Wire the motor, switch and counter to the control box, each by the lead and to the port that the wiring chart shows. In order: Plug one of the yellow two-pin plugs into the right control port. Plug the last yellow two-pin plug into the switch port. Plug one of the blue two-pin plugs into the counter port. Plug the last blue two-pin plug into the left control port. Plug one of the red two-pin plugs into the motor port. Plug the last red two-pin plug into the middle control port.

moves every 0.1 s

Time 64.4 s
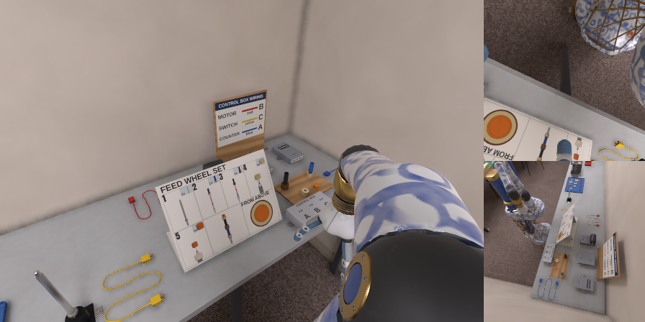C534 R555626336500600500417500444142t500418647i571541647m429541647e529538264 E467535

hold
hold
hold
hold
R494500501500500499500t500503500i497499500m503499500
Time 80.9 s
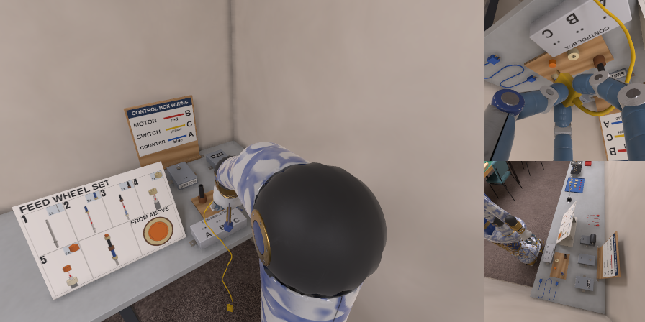C534 R492631381490585551417464543012t500495644i517508645m484508646e515537281 E467535

R506495538502512523500
R501494539502512523500
R500495539501511523500
R499498536500509522500
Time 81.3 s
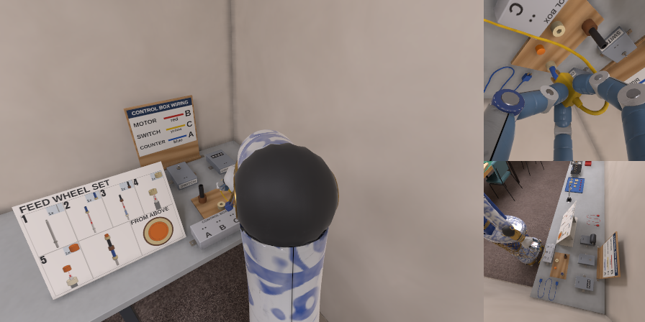C534 R494629398473579556443441556012t500495644i517508645m484507646e511539292 E467535

R498506529500507518500
R498515521500505513500
R497524512501502508500
R497531505
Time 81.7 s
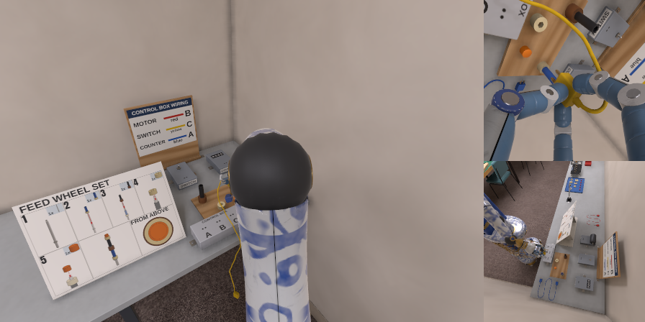C534 R493635407463573558460432561012t500495644i517508645m484508646e510543304 E467535

R498535501501500501500
R499536500
R499537500
R499536500
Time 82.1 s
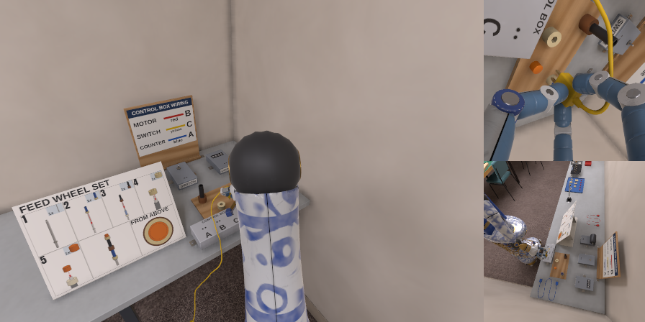C534 R493651407463572558461431561012t500495644i517508645m484508646e509547314 E467535

R500532500
R500527500
R500519500t500513492i477489487m524488486
R500512500
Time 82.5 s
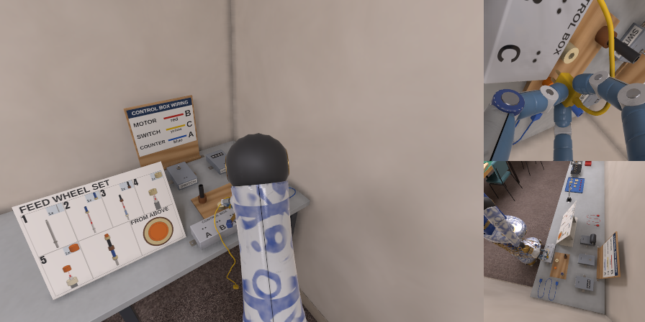C534 R493662407462572558461431561011t500495644i517508645m484507646e507553322 E467535

R500505500t500513492
Ri476489486
R500500500
hold
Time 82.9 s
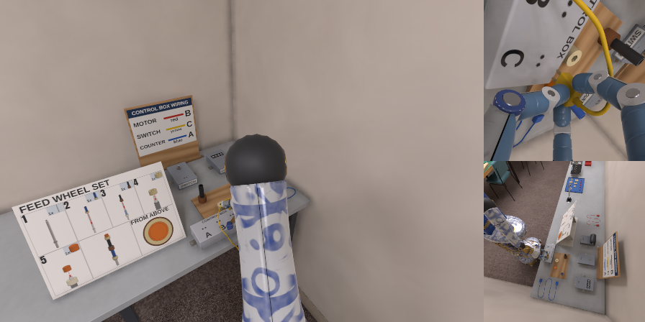C534 R493664407462572558461431561010t500497643i517507645m483507646e507553323 E467535

hold
hold
hold
hold
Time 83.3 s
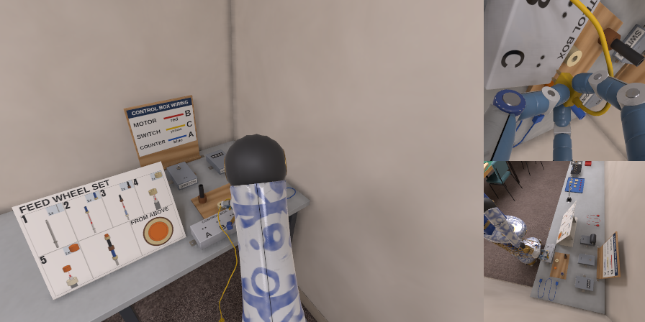C534 R493664407462572558461431561010t500497643i517507645m483507646e507553323 E467535

hold
hold
hold
hold
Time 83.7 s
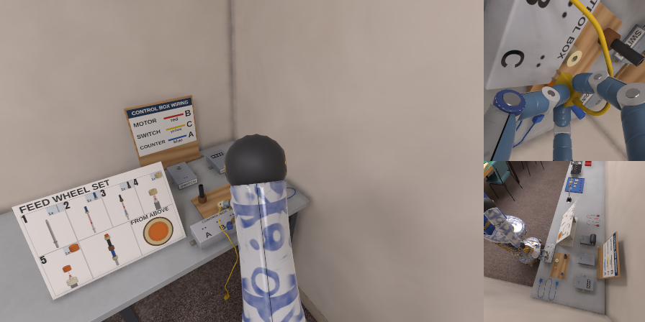C534 R493664407462572558461431561010t500497643i517507645m483507646e507553323 E467535

hold
hold
hold
hold
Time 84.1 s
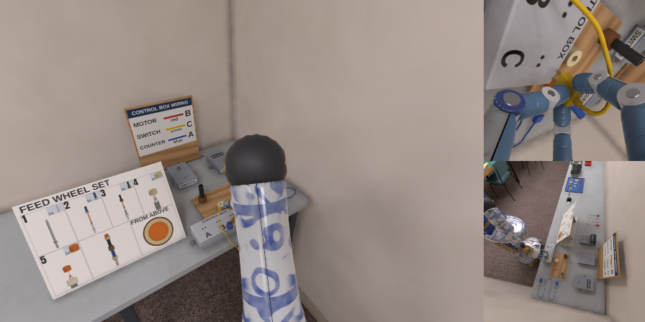C534 R493664407462572558461431561010t500497643i517507645m483507646e507553323 E467535

hold
hold
hold
hold
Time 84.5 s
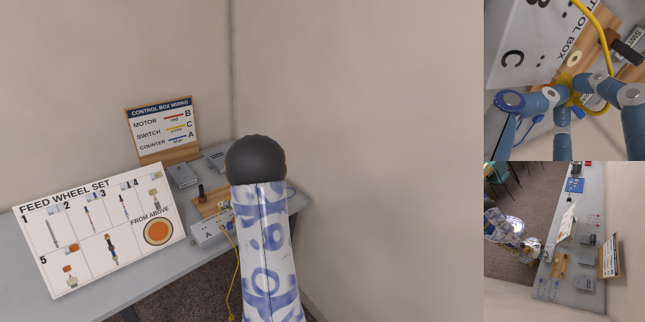C534 R493664407462572558461431561010t500497643i517507645m483507646e507553323 E467535

hold
hold
hold
hold
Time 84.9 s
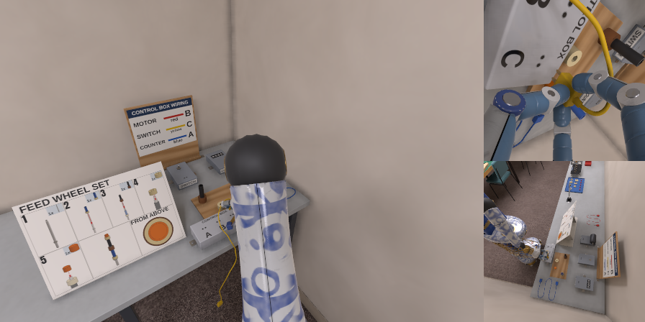C534 R493664407462572558461431561010t500497643i517507645m483507646e507553323 E467535

hold
hold
hold
hold
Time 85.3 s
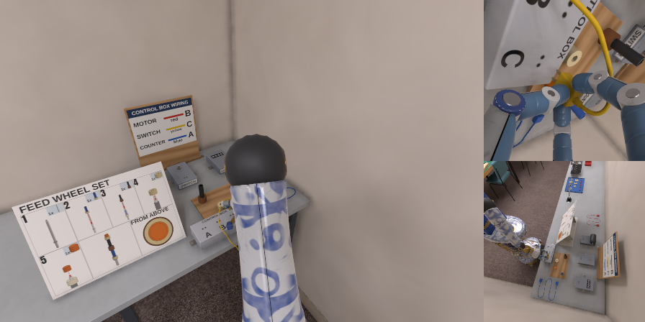C534 R493664407462572558461431561010t500497643i517507645m483507646e507553323 E467535

hold
hold
hold
hold
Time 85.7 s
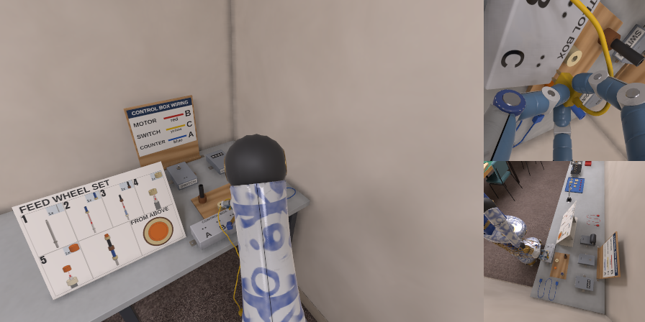C534 R493664407462572558461431561010t500497643i517507645m483507646e507553323 E467535

R500501500499500499500
R500502499498500499500
R500505498496500498500
R500507497495499498500
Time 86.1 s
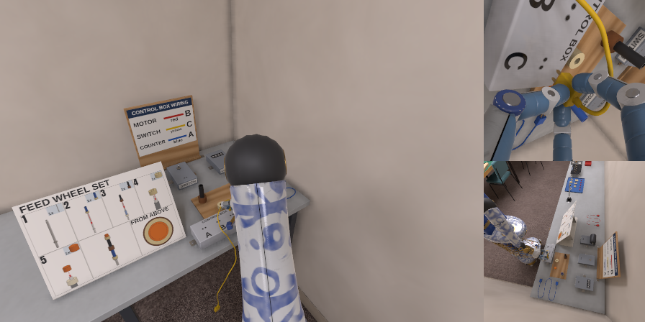C534 R493665407464575556460433563010t500497643i517507645m483507646e507554323 E467535

R500506498496499498500
R500504499497500498500
R500503499
R500504499
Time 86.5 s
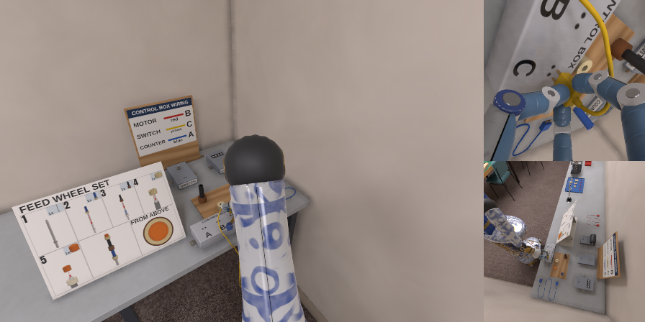C534 R493667406465578552458437565010t500497643i517507645m483507646e506554324 E467535

R500505500
R500505500
R500505500
R500506500
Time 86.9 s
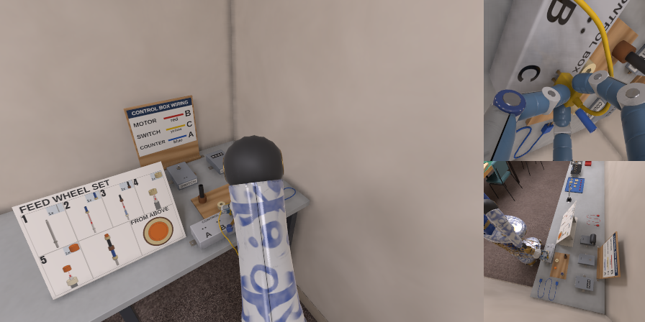C534 R493669406465578552458437565010t500498643i517507645m483507646e506555325 E467535

R500507501
R499508501
R499509501
R499511502
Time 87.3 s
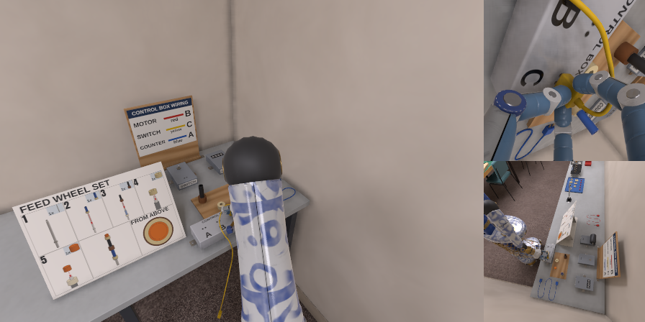C534 R493671406465578553458437565009t500499642i517508646m484508646e506556327 E467535

R499510502
hold
hold
hold
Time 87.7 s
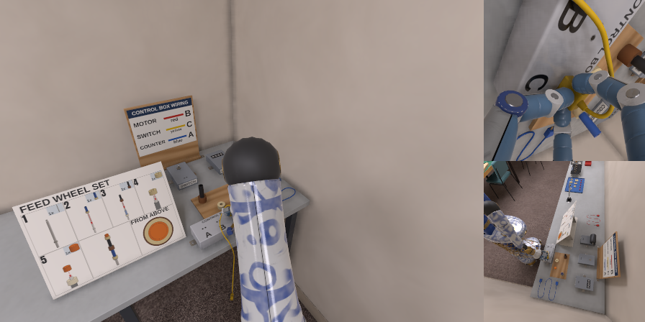C534 R493672406465578552458437565009t500501640i517507645m483507646e505557327 E467535

hold
hold
hold
hold
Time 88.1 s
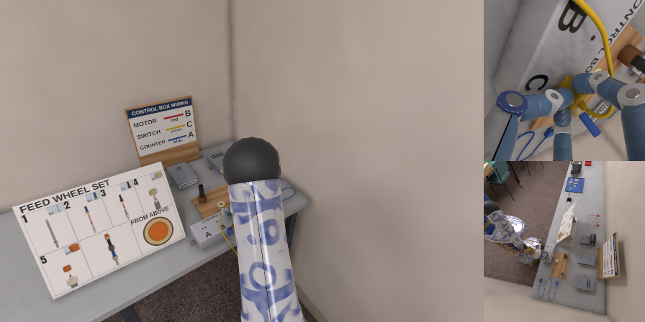C534 R493672406465578552458437565009t500501640i517507645m483507646e505557327 E467535

hold
hold
hold
hold
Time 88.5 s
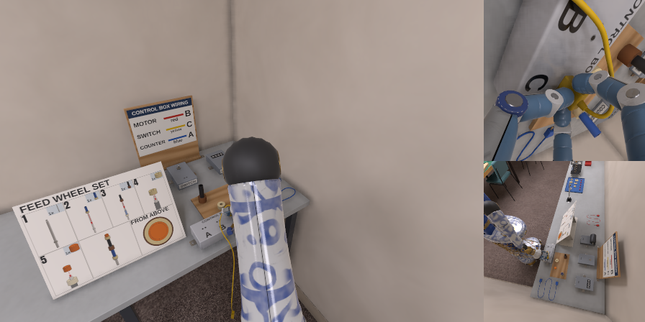C534 R493672406465578552458437565009t500501640i517507645m483507646e505557327 E467535

hold
hold
hold
hold
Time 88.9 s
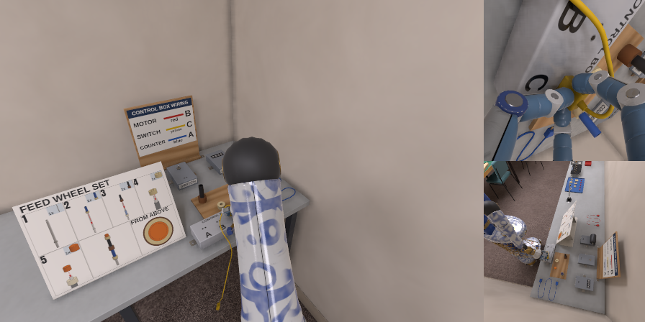C534 R493672406465578552458437565009t500501640i517507645m483507646e505557327 E467535

R498504502502500501500
R499504501504500502500
R499504502504500502500
hold
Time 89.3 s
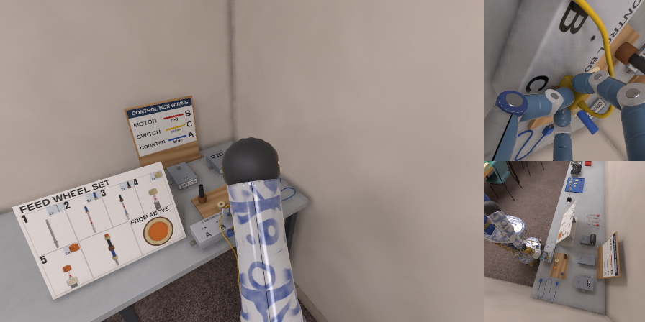C534 R493672406464575555459434563009t500501641i517507645m483507646e505557328 E467535

R499501501
R500499500
R500497500
R499496501
